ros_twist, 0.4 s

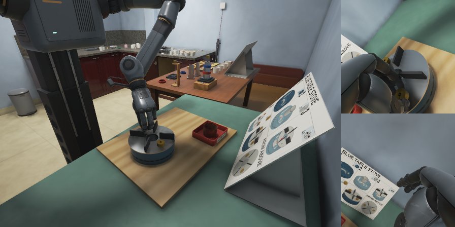R 596 70 559, 0 0 -100, 100 0 0, 96, tips 17 -13 122, 29 106 123, 6 107 125, -18 107 121. L 437 0 85, 1 1 -100, -91 42 -1, 16, tips 20 -31 122, 25 -65 124, 6 -62 122, -13 -41 62. Camera 823 -386 424, -50 73 -47, 83 56 -1

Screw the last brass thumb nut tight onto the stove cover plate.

right_twist: {linear: {x: 0.000, y: 0.000, z: 0.000}, angular: {x: 0.00, y: 0.00, z: 0.00}}
right_gripper: {position: 0.096}
right_thumb: {thumb_x: 0.000, thumb_y: 0.000, thumb_z: 0.000}
right_index: {index_x: 0.000, index_y: 0.000, index_z: 0.000}
right_middle: {middle_x: 0.000, middle_y: 0.000, middle_z: 0.000}
right_ring: {ring_x: 0.000, ring_y: 0.000, ring_z: 0.000}
left_twist: {linear: {x: 0.000, y: 0.002, z: 0.001}, angular: {x: 0.00, y: 0.00, z: -0.36}}
left_gripper: {position: 0.001}
left_thumb: {thumb_x: -0.005, thumb_y: -0.008, thumb_z: -0.003}
left_index: {index_x: 0.000, index_y: 0.007, index_z: 0.000}
left_middle: {middle_x: 0.000, middle_y: 0.003, middle_z: -0.001}
left_ring: {ring_x: 0.000, ring_y: 0.000, ring_z: 0.000}
